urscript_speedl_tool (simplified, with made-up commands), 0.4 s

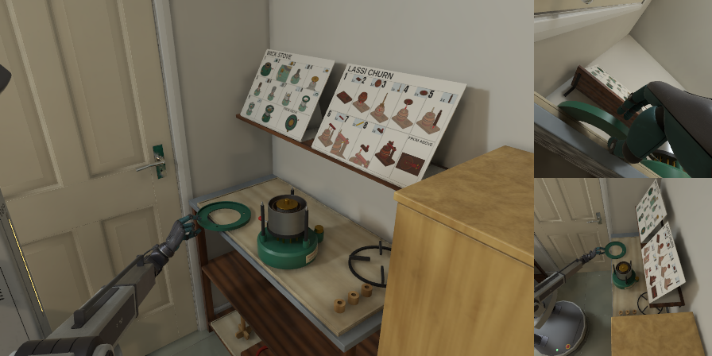R -294 821 1307, 83 7 56, 6 -100 4, 40, tips 15 20 122, 24 75 123, 7 75 123, -8 31 78, -19 33 70. Base. Camera 845, -1 43 90, 100 3 0

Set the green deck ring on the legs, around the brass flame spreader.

speedl(in_tool([0.000, 0.002, 0.052, 0.00, 0.00, 0.00]), a=5)
rq_move(146)
set_thumb([0.000, 0.000, 0.000])
set_index([0.000, 0.000, 0.000])
set_middle([0.000, 0.000, 0.000])
set_ring([0.000, 0.000, 0.000])
set_little([0.000, 0.000, 0.000])
set_base([0.000, 0.000, 0.000])
